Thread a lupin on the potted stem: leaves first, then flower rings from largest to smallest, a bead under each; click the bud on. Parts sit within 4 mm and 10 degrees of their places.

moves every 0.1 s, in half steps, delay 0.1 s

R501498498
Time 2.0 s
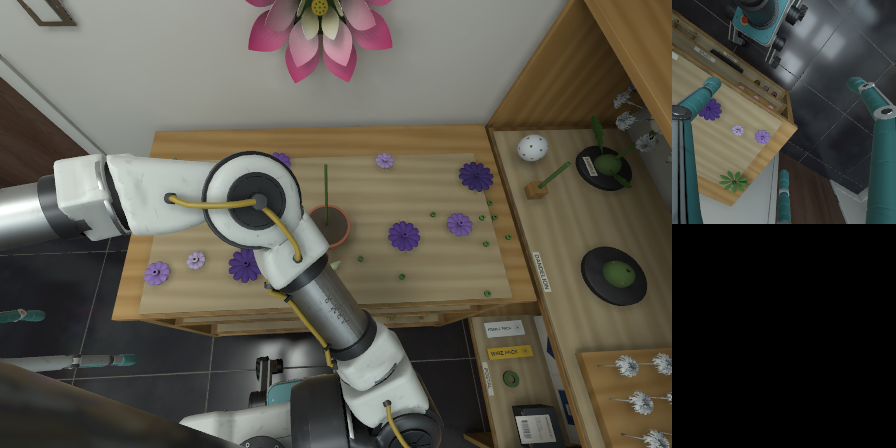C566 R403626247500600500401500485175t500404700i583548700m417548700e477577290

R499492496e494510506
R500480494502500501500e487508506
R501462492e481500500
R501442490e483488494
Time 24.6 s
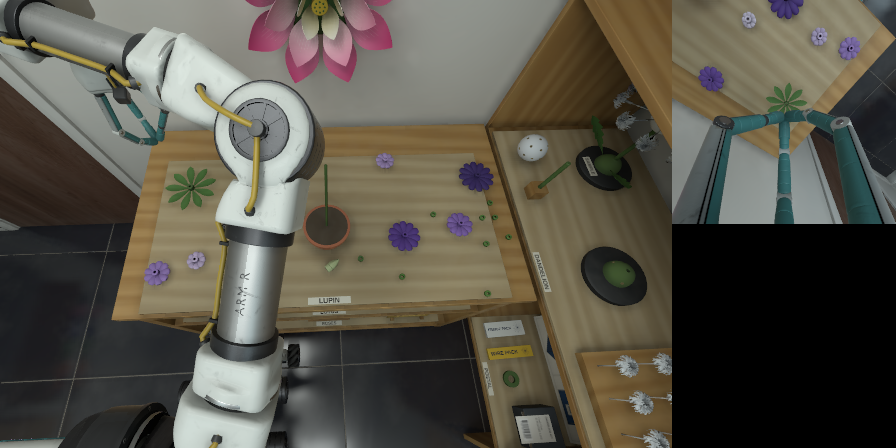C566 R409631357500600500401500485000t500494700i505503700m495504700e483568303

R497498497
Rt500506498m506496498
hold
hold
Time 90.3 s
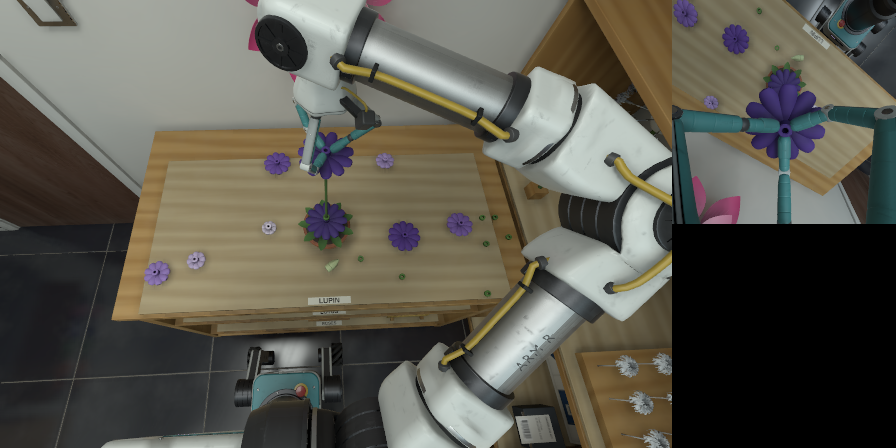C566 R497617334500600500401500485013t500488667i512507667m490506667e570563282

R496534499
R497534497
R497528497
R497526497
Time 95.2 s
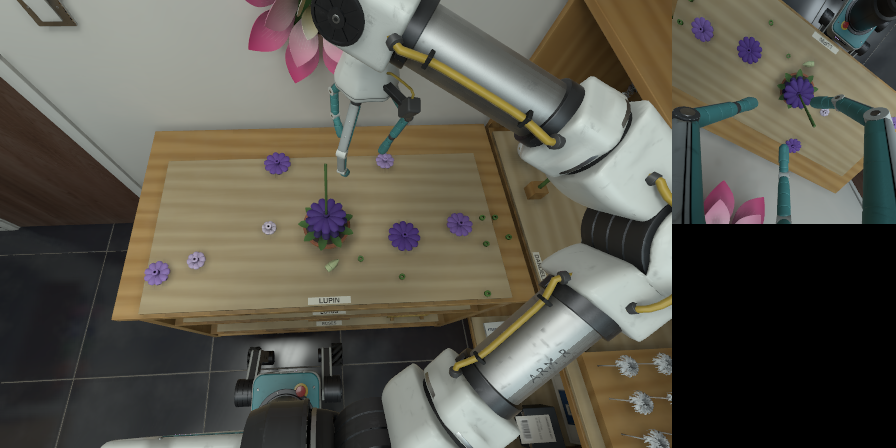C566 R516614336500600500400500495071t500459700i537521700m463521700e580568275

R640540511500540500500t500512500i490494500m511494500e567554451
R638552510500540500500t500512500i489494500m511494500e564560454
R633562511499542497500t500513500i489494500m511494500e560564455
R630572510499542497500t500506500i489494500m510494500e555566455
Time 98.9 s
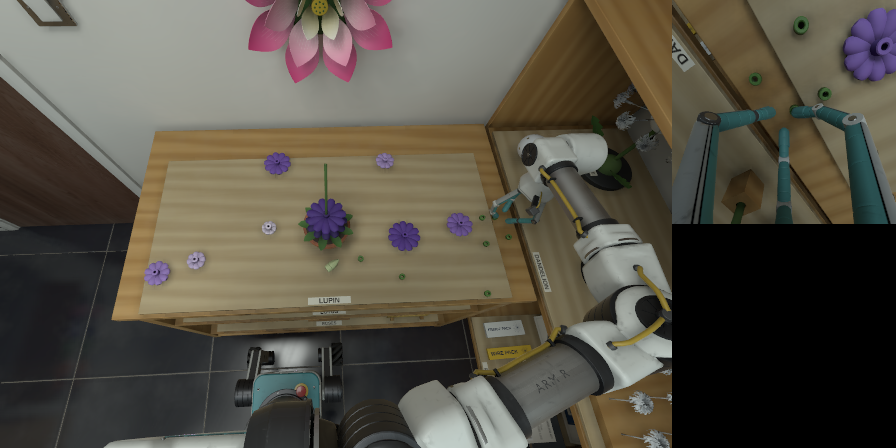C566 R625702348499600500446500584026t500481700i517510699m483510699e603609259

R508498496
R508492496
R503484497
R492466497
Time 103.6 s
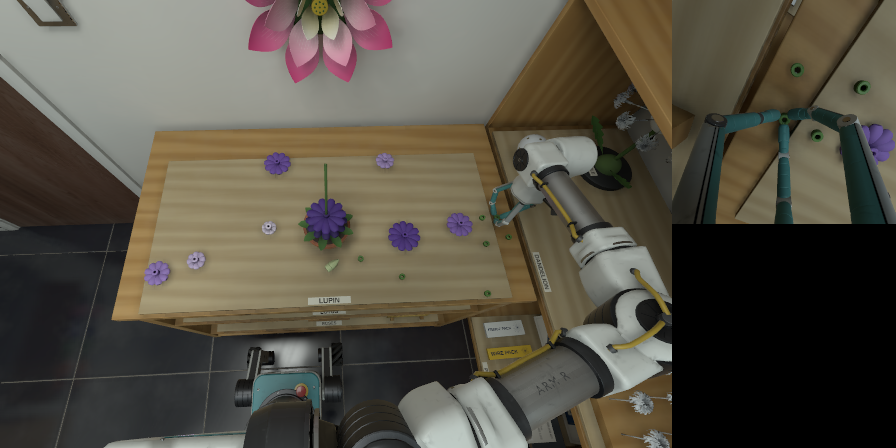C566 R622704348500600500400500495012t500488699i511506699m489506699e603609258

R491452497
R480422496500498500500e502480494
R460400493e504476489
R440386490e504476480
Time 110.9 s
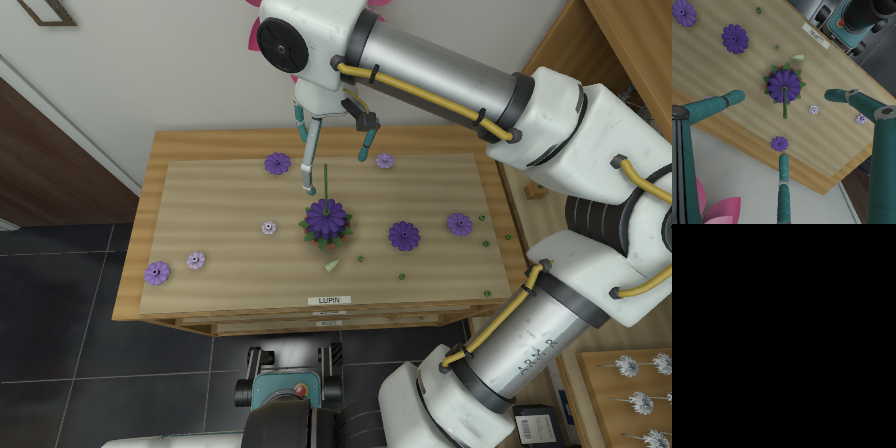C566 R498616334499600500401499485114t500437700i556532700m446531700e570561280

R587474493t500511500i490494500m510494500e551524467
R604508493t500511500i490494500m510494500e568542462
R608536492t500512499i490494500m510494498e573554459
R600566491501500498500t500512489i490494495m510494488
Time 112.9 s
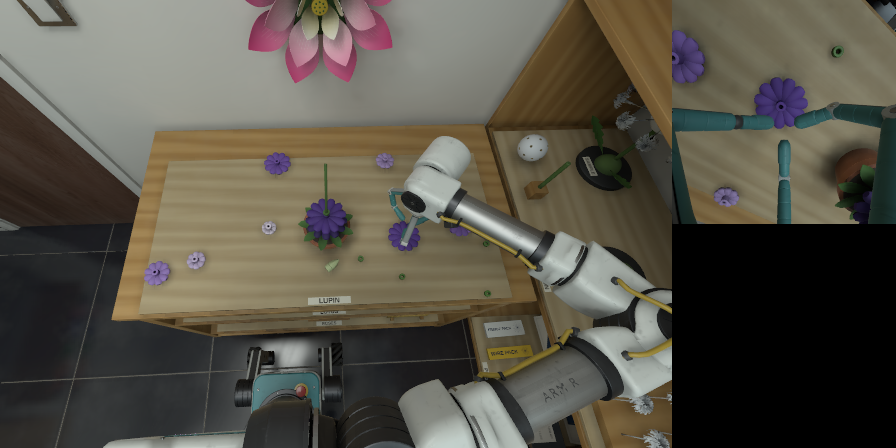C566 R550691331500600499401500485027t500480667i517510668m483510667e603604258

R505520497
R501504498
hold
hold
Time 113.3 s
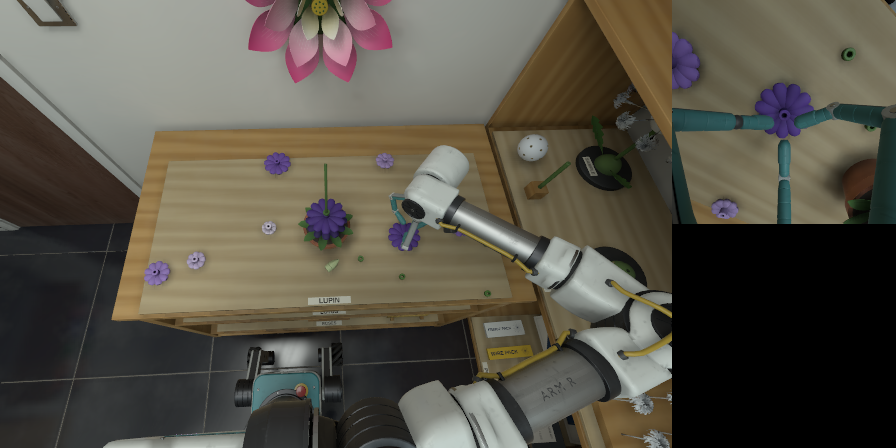C566 R551696331500600500401500485027t500480667i517510668m483510667e603606257

R496510499
R496524499
R497542497
R499552497e497506509
R499552497
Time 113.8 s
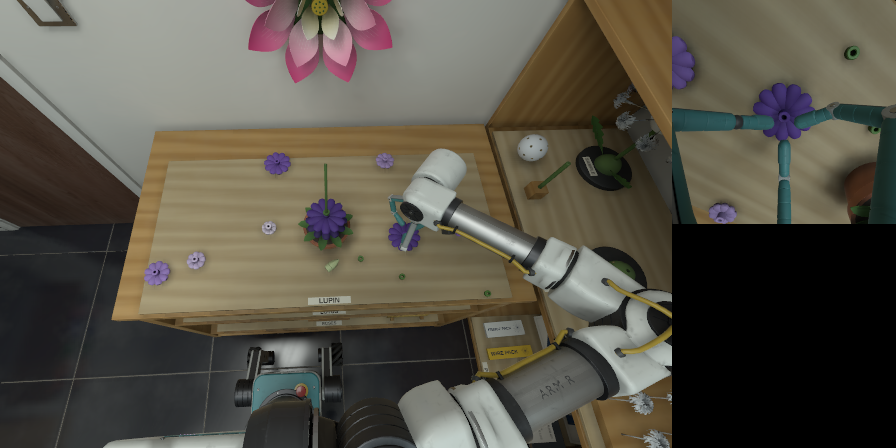C566 R551700331500600500401500485027t500480667i517510668m483510667e603607258

R498542499
R496526499
hold
R499502497
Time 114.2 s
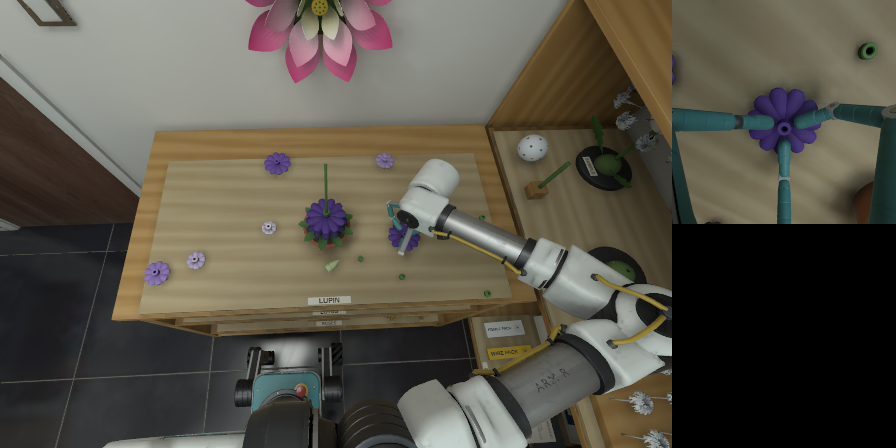C566 R551707331500600500401500485027t500480667i517510668m483510667e602607260

Rt500499501
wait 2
Rt500504501i496498500m504497500
hold
Rt500504501i496498500
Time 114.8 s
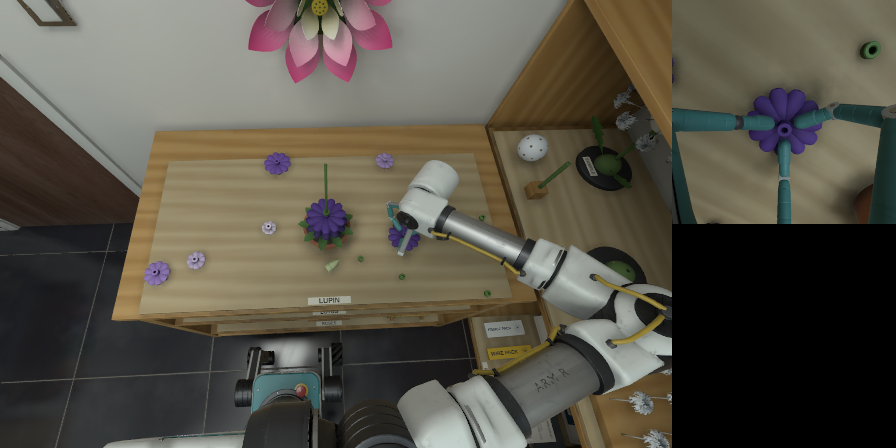C566 R551707331500600500401500485025t500482667i517509667m484510667e602607260

Rt500504500i496498500m504498500
Rt500504500i496498500m504498500
Rt500499500i500499500m504498500
Rt500500501i499499500m501500500
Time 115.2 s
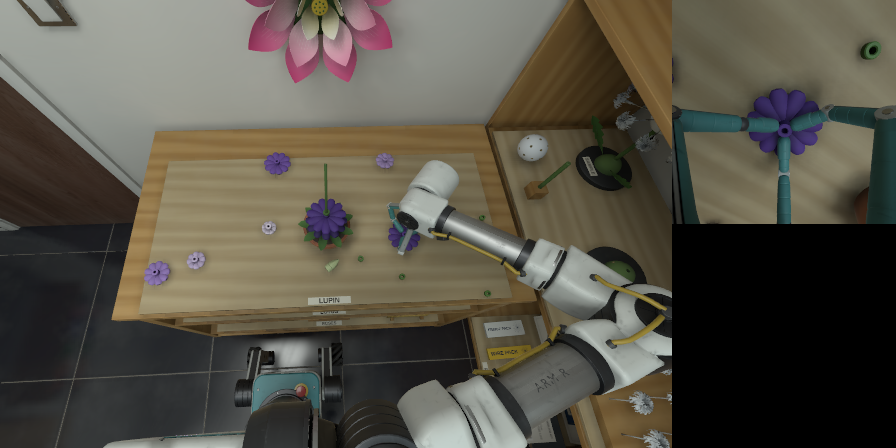C566 R551707331500600500401500485014t500487667i513507668m490506668e603608260

Rt500502499i497498498m502499498
R499492497
R497478497
R496450499
R492418497
R488390498
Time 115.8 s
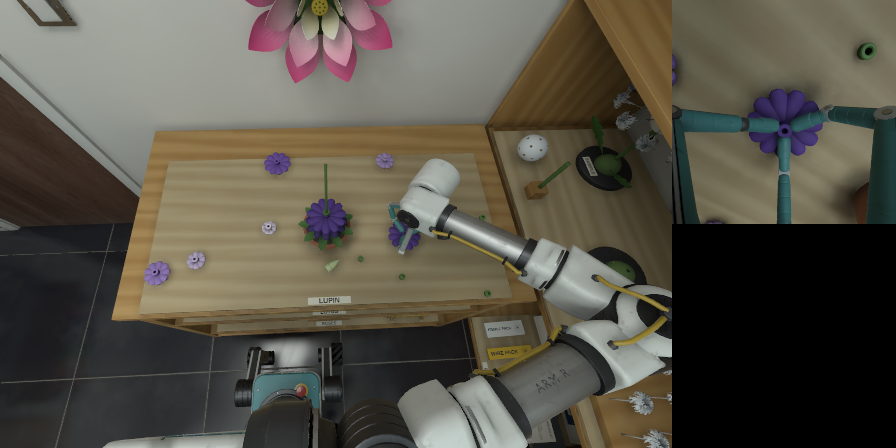C566 R551703331500600500401500485013t500487667i512507667m490506667e603607258

R479368499
R473354499
R468348500e490450505
R466348499e485442512
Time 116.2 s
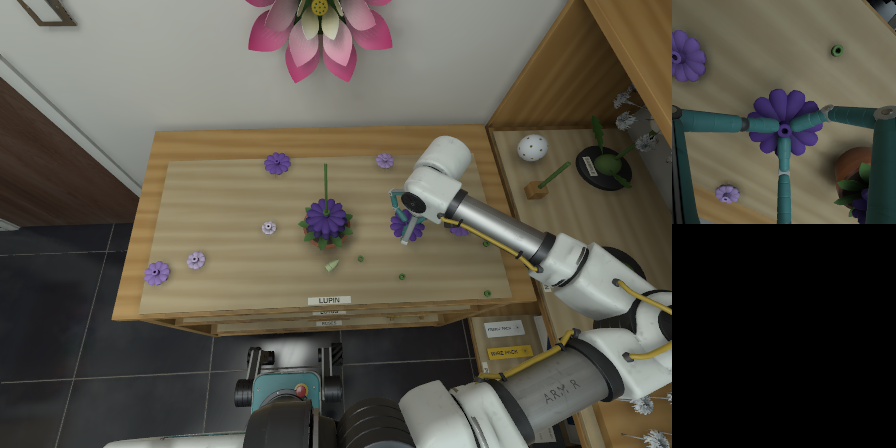C566 R548683332500600501401500485013t500487667i512507667m490506667e603601258

R466348499
R463348498
R458350501
R447354501e467432529
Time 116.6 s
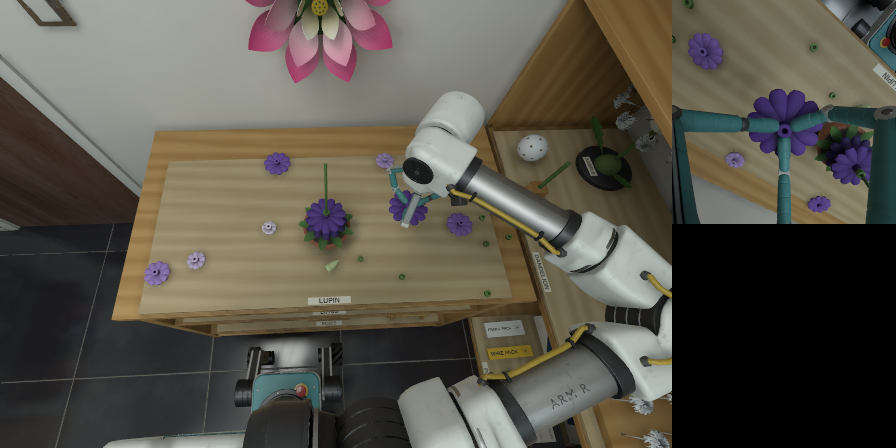C566 R543658332500600501401500485013t500487667i512507667m490506667e599592261

R434360501e459426535
R417368502e451422540
R402378503e442422546
R389392503e432422551
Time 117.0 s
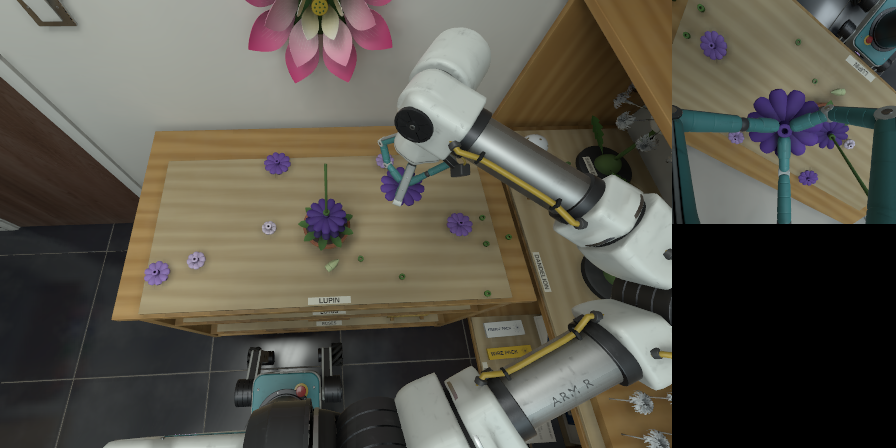C566 R532636332500600500401500485013t500487667i512507667m490506667e592579267

R376408505e425424553
R370424505e421430552
R368442504e420440551
R380458504e426452545
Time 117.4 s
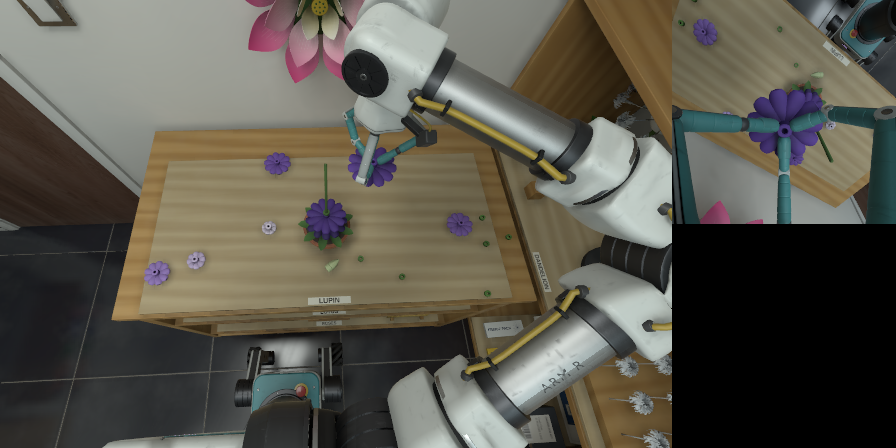C566 R513622333500600500401500485013t500487667i512507667m490506667e578566275

R402472503m501498500e439466537
R432482500
R463490498
hold
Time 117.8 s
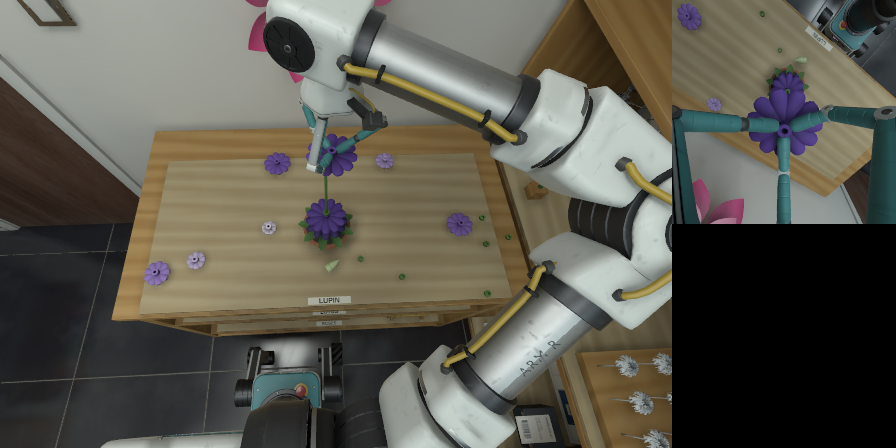C566 R498617334501600500401501485013t500487667i512507667m489506667e569561280

hold
hold
R496512499
R496526499
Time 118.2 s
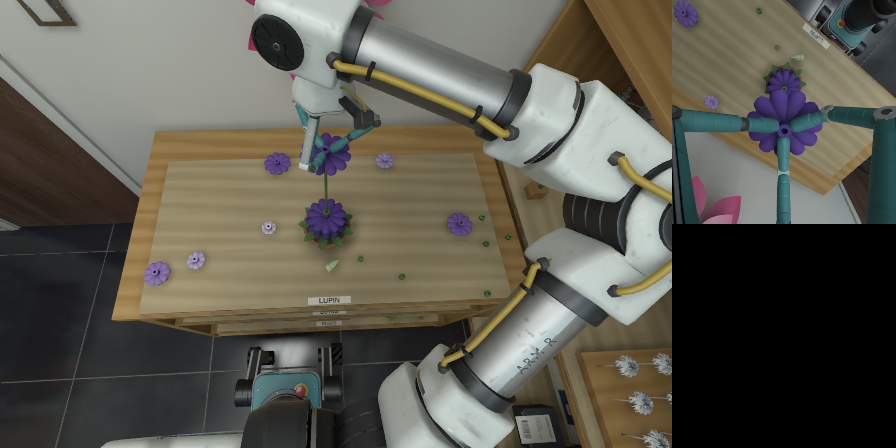C566 R497617334500600500401500485013t500487667i512507667m489506667e569561280

R498534499
R498534499
R499528497
R497526497i498497499m502499499
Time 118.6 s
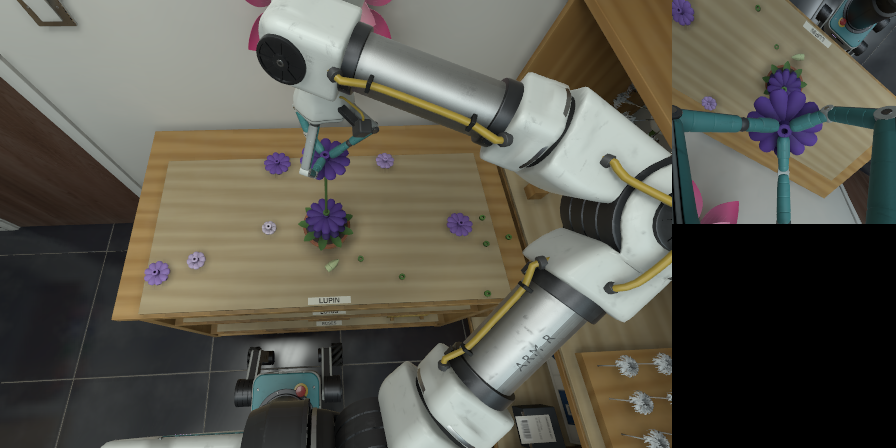C566 R497623334500600500401500485013t500487667i512507667m489506667e571563281

R497530497
R499532497e508512501
R499524497
hold
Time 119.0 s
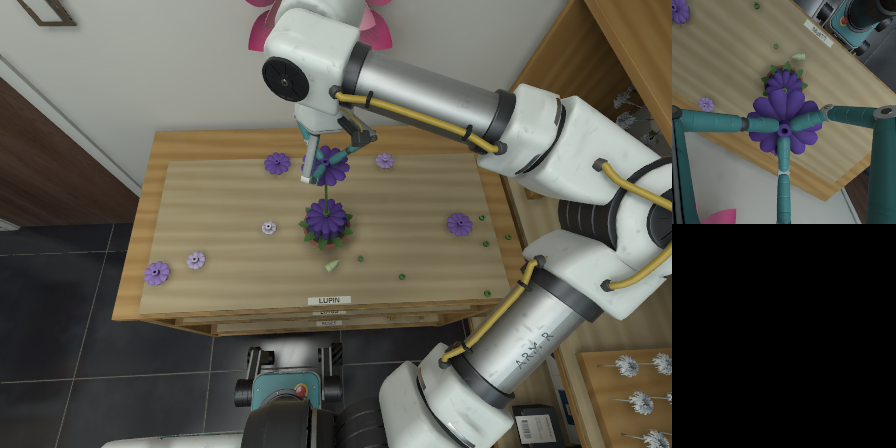C566 R497628334500600500401500485013t500487667i512507667m489506667e571565282

hold
R497500497
hold
hold
R499512497
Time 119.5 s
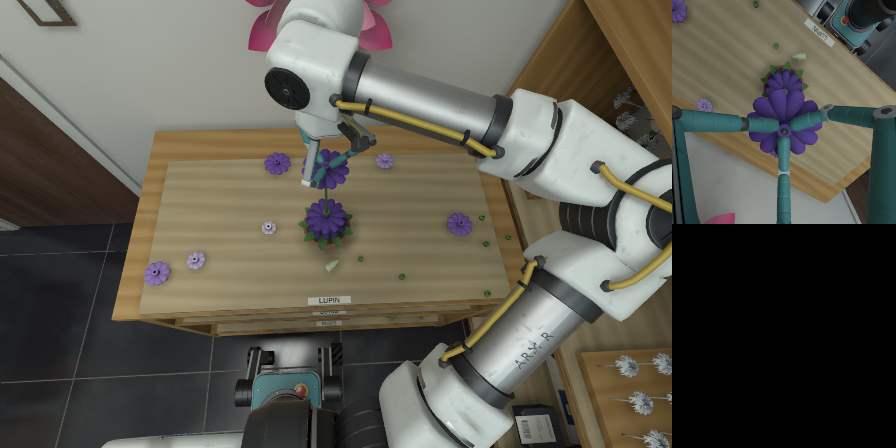C566 R497629334500600500401500485013t500487667i512507667m489506667e572565282

R498528499
R498554499
R498572499
R497584497e515534511
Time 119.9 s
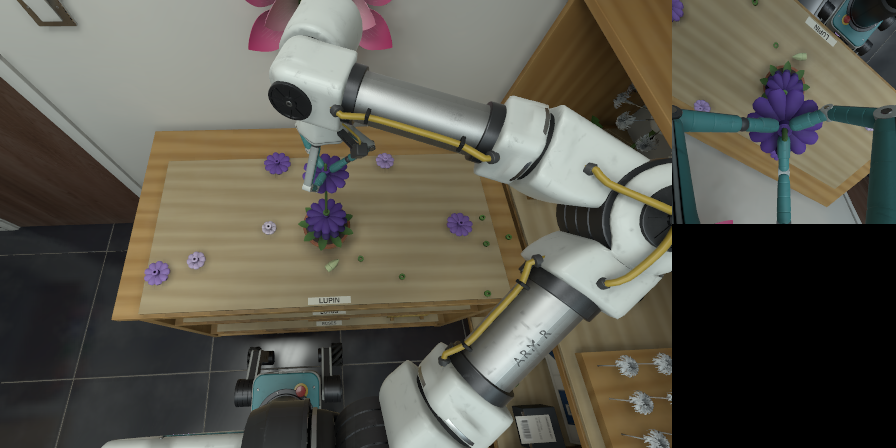C566 R497636334500600500401500485013t500487667i512506667m489506667e573568283

R499586497e513532511
R499576497
R497560497
R497536497
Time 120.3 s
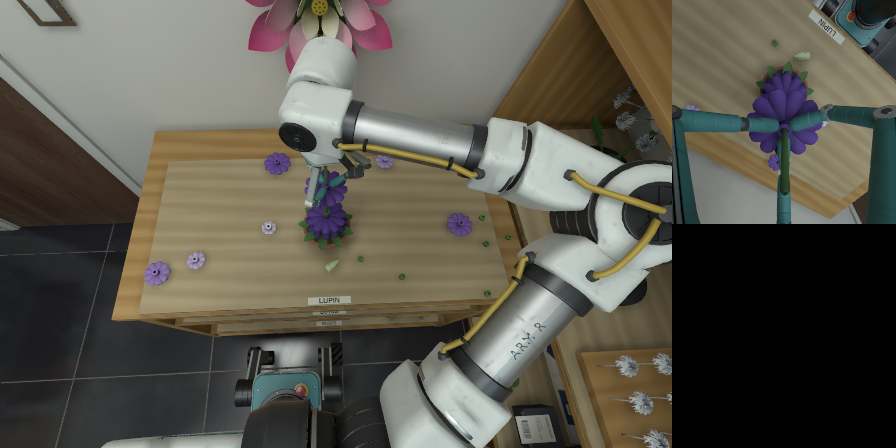C566 R497648334500600500401500485013t500487667i512506667m489506667e574571285

R497516497i498499499
hold
hold
hold
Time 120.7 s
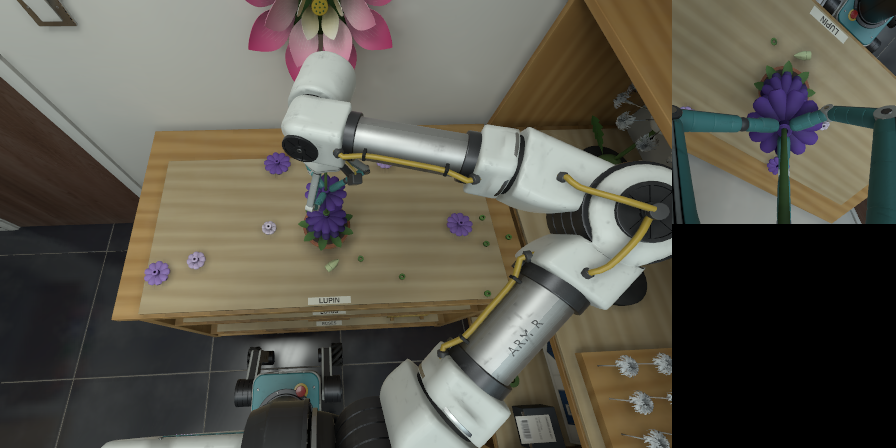C566 R497652334500600500401500485013t500487667i512507667m489506667e574573285

Rt500499503i500500503m499500503
Rt500482519i515508519m484509519
Rt500450532i541524532m457525532
Rt500429528i555532528m444533528
Rt500440512i548528513m451529513
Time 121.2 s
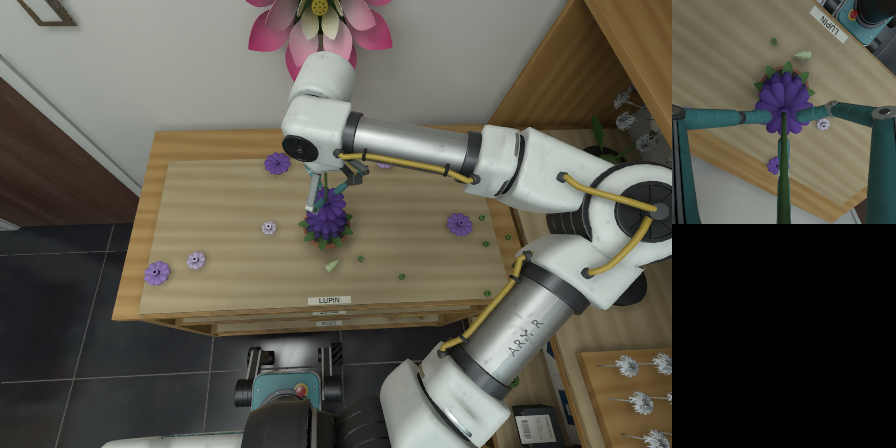C566 R497652334500600500401500485080t500452695i540523695m461522695e574573285

hold
Rt500488498i516510498m484509498
hold
Rm494503499
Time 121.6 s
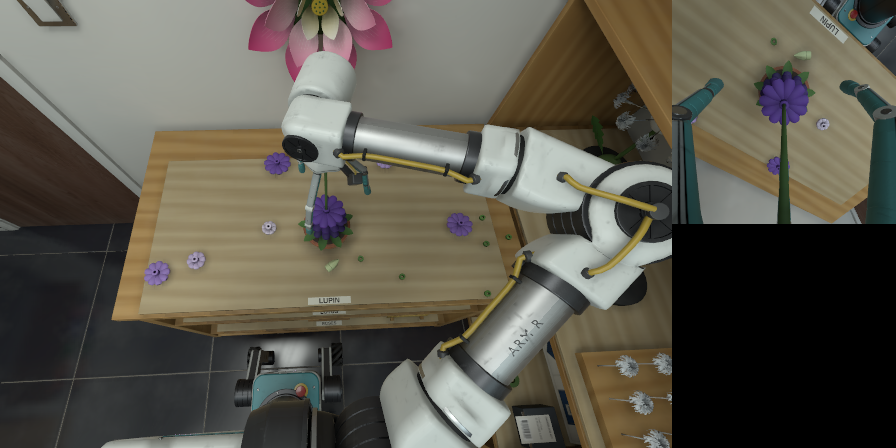C566 R497651334500600500401500485174t500405700i580546700m420546700e574573285

R498490499t500506500i494496500m506497500
R498476499t500512500i490494500m510494500
R498450499t500512500i491494500m510495500
R499420497t500511499i491495499m509495499
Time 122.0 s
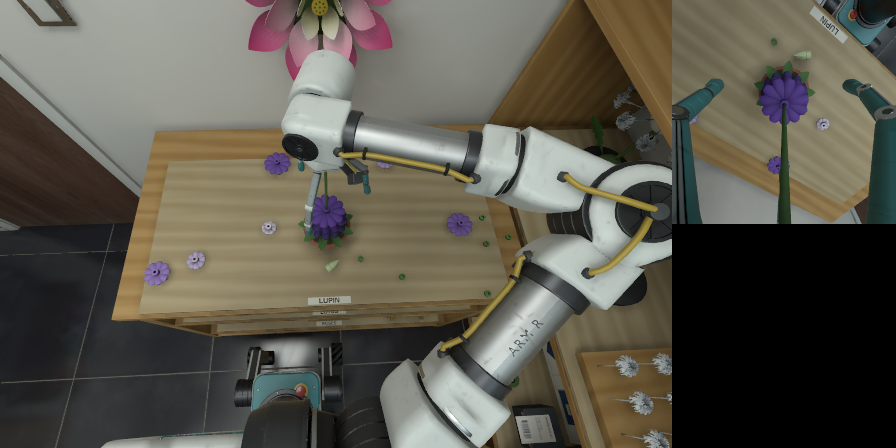C566 R497650334500600500401500485159t500413700i574543700m426543700e574573285

R499392497t500511500i491495500m509495500e489462484
R497368497t500512500i491495500m509494500e484452480
R497358497t500513500i490494500m510494500e480448478
R497358497t500512500i491494500m510494500e477452482
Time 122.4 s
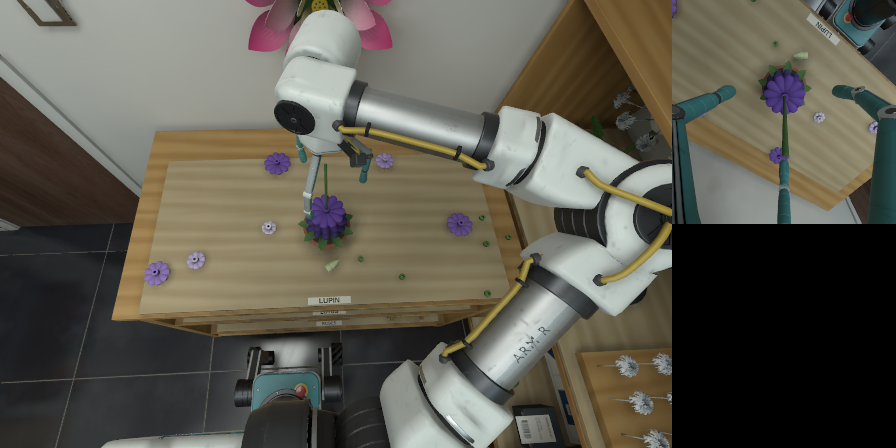C566 R497633334500600500401500485133t500428700i564537700m437537700e572565282

R508374501t500512500i491494500m510495500e482462485
R527400509t500512500i490494500m510494500e492476487
R556430521500502500500t500512500i490495500m510494500e511496485
R590462534500508500500t500512500i490495500m510494500e531516483
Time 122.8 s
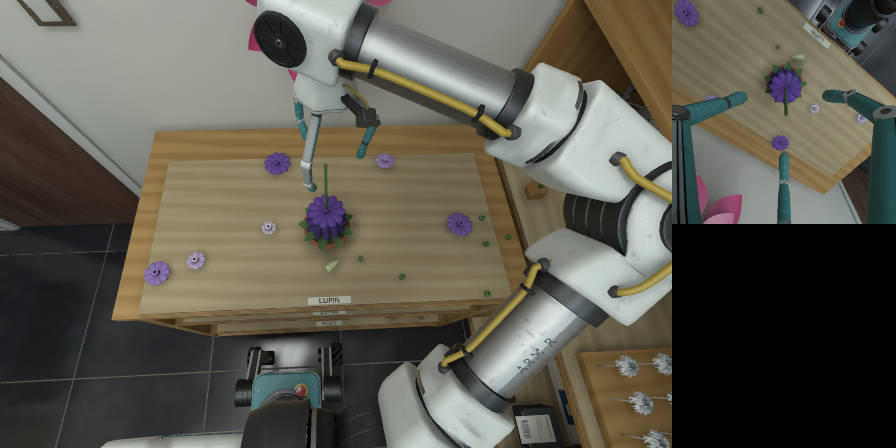C566 R499614335500600500401500485103t500444699i552529700m449529700e570560279

R616490545500514500500t500512500i490494500m510494500e544532483
R629516550500520500500t500512500i490494500m510494500e550542483
R629542550501522498500t500512500i490494500m510494500e551550486
R623562548501524498500t500512500i489494500m511494500e551554487
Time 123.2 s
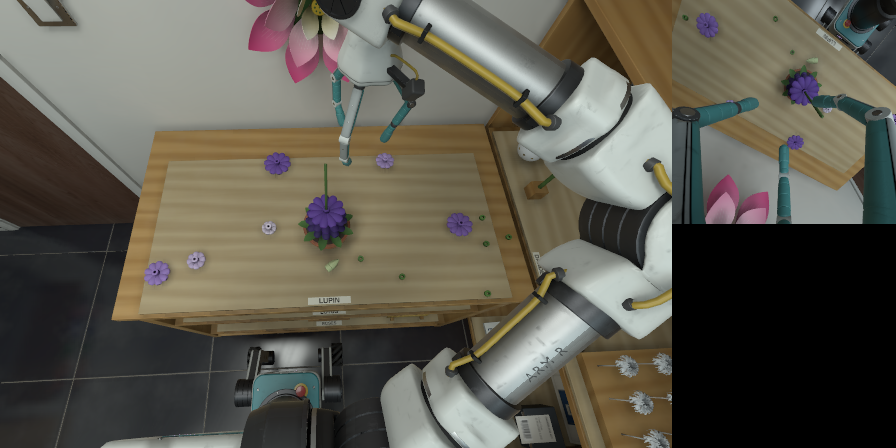C566 R514612341499600500400499491078t500457699i541523700m460523700e575564277

R614582545501524498500t500512500i489494500m511494500e548558489
R606594542501524498500t500512500i489494500m511494500e546560490
R597606537501524498500t500512500i489494500m511494500e540560492
R592612535501524498500t500505500i489494500m510494500e539562492
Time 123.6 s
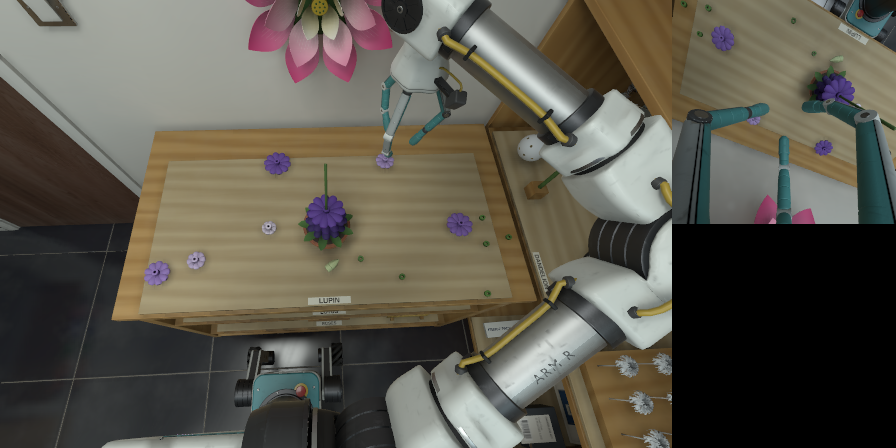C566 R536626351499600500400499506043t500475699i526515700m475515700e585575275

R587618531501524498500t500504500i495497500m505497500e534560494
R583620528501524498500t500501500m501499500e532560492
R585620522501524498500t500506499i495497498m505497498e530560491
R590616513503524499500t500501500i498499500m501499500e534558482
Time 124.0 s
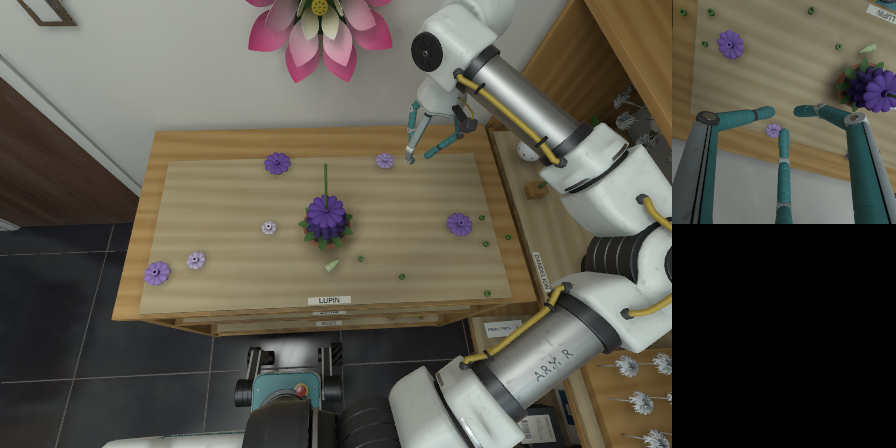C566 R550645356500600499402500520029t500480699i519511700m482511700e590584273

R599610501503524499500t500503499i494497498m506497498
R607604489502526501500t500498501i501500501m499501501
R613596477500526500500
R618588468500524500500
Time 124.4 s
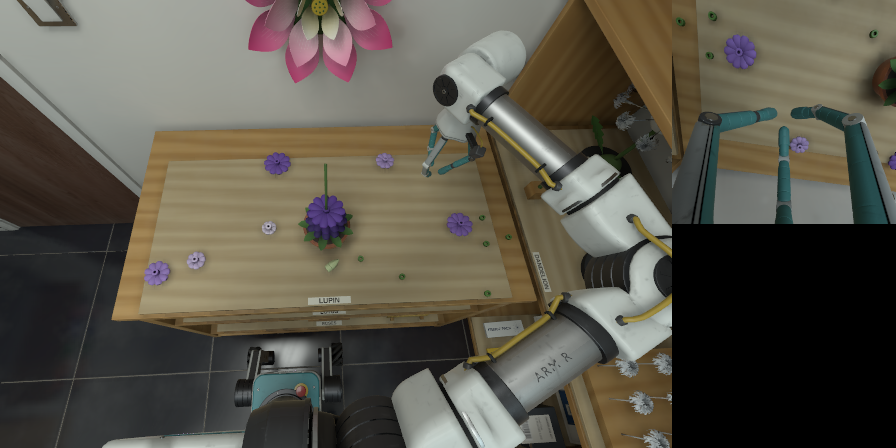C566 R567663357500600500406500533022t500482699i515509699m485509699e596593268

R620580462501524498500t500499500i501501500e536548443
R623572455501524498500e534544442
R623566448501524498500e533542439
R625560443501524498500e529542438
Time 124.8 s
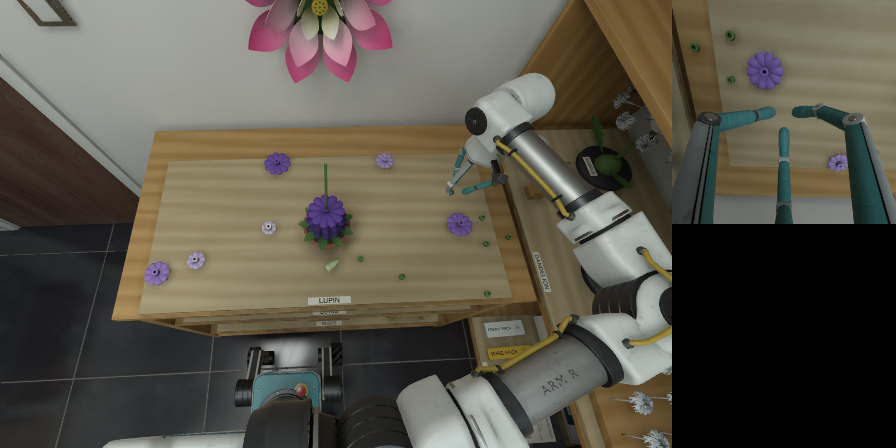C566 R584675352500600500410500544025t500481700i517510699m484510700e601599261

R627556437501524498500e527542437
R627552435501524498500e523540438
R625546434500524500500e518534445
R619540434500522500500
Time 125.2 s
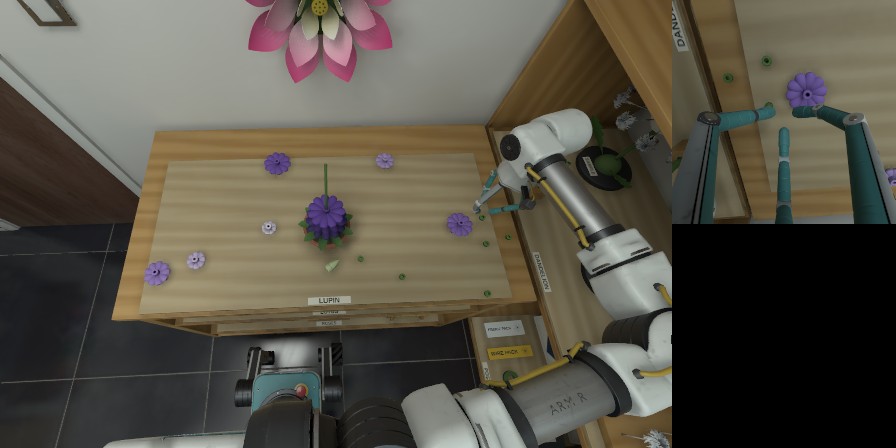C566 R607686342500600500418500557026t500480700i517510699m484510700e607607248

R604532442500520500500
R582524450501514498500
R556516466
R530506480
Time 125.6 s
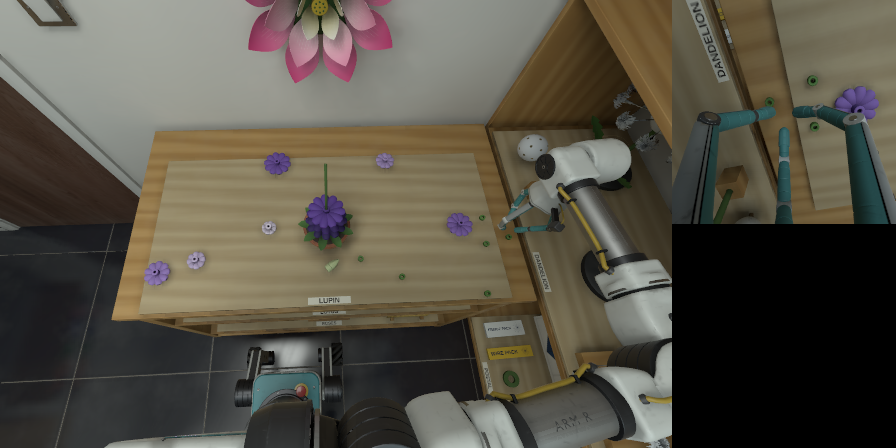C566 R624692334499600500424499565026t500480700i517510699m484510700e608611242

hold
hold
hold
hold
R497510497
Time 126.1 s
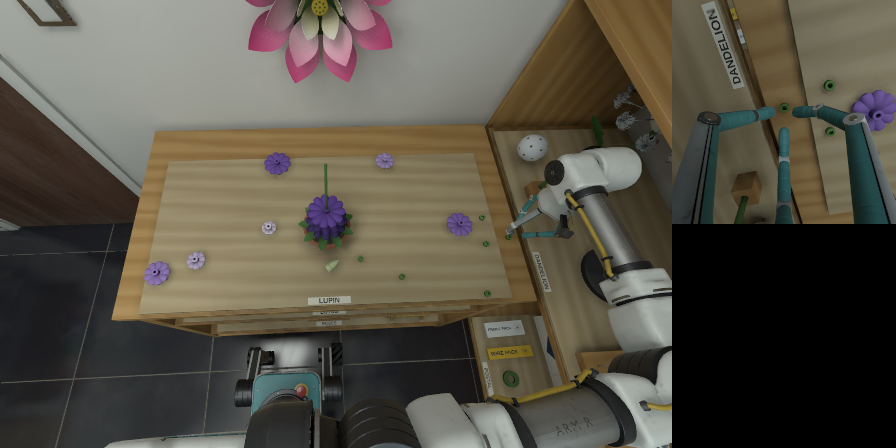C566 R627693332500600500425500566026t500480700i517510699m484510700e608611241

R497524497
R497540497
R497550497
R497550497
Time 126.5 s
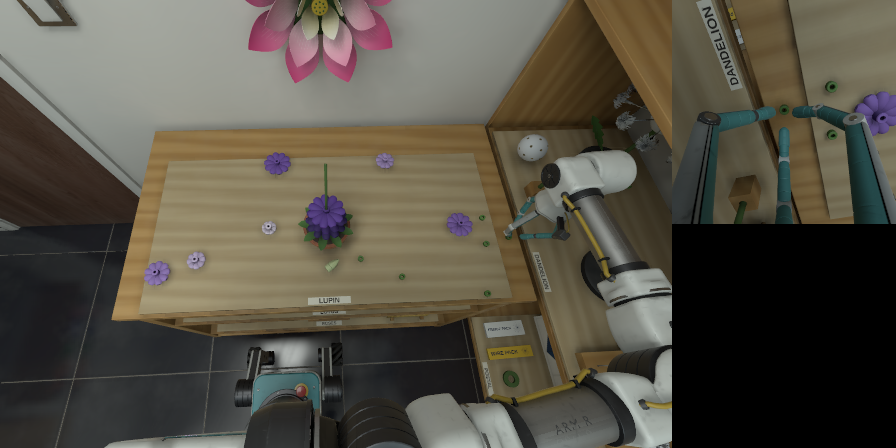C566 R627697332500600500425500566026t500480700i517510699m484510700e608612242

R497542497
R497526497
hold
hold
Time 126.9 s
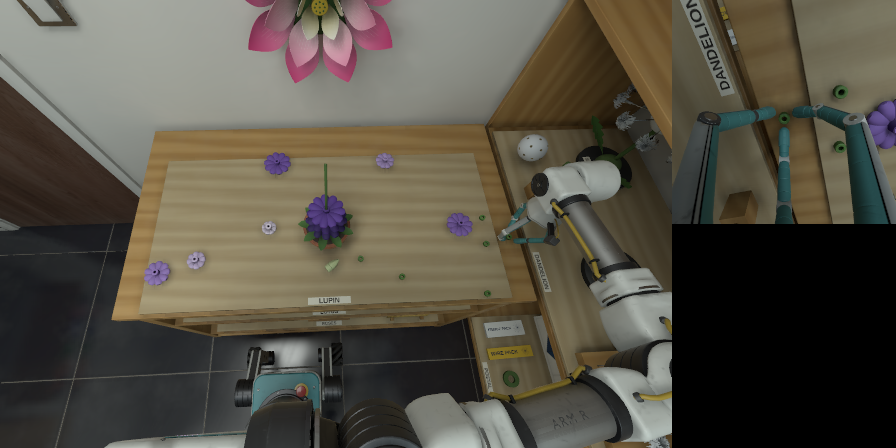C566 R627704332500600500425500566026t500480700i517510699m484509699e608613242

hold
Rt500503500i498499500m502499500
Rt500505500i496498500m504498500
hold
Rt500505500i496498500m504497500
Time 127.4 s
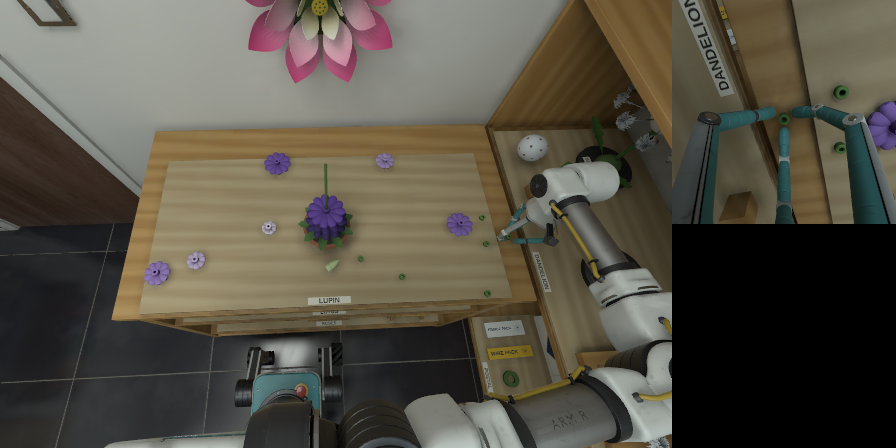C566 R627704332500600500425500566021t500482700i514508699m486508699e608613242

Rt500505500i496498500m504497500
Rt500506500i496498500m504497500
Rt500506500i496498500m504498500
Rt500502499i499499499m501499499
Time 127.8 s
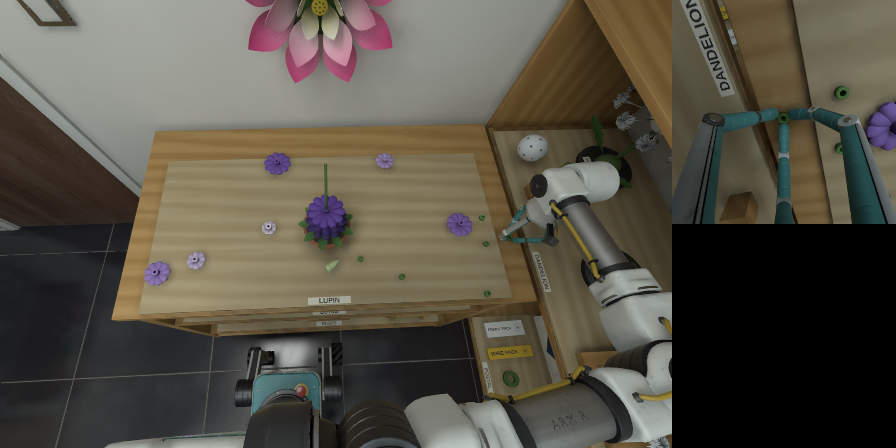C566 R627704332501600500425500566014t500485700i511507699m489506700e608613242

Rt500504498i496497498m505497498
hold
R496498499m505498499
R497486497m505499499
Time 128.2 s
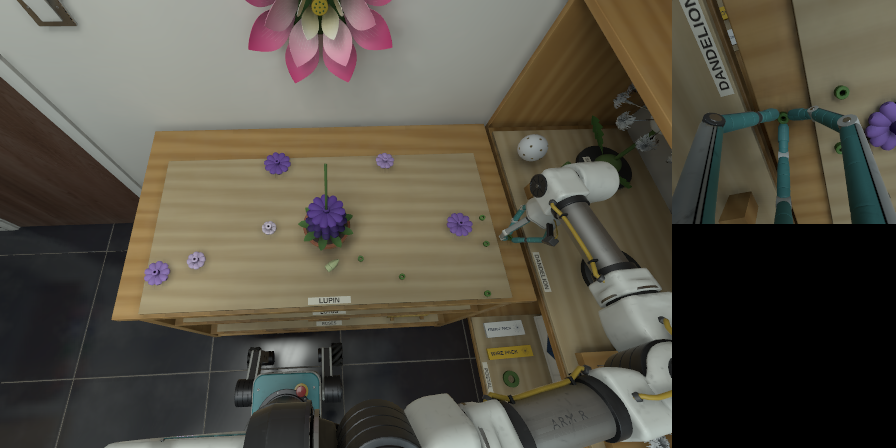C566 R627704332500600500425500566012t500486699i511506699m490505699e608613242

R494470498
R488442498500496500500
R475418498500492500500
R454398499500486500500
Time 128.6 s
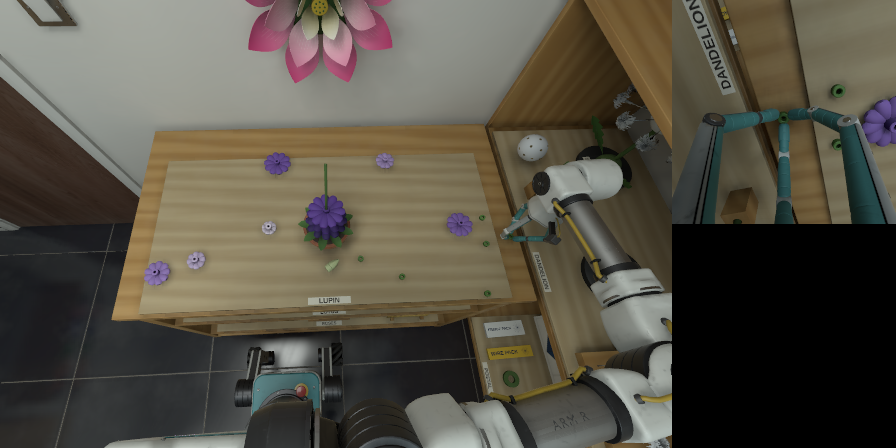C566 R626699332500600500424500565012t500486699i511506699m490506699e608612241

R433388499500482500500
R416386499500480500500
R405386500500478500500
R401390499498478499500
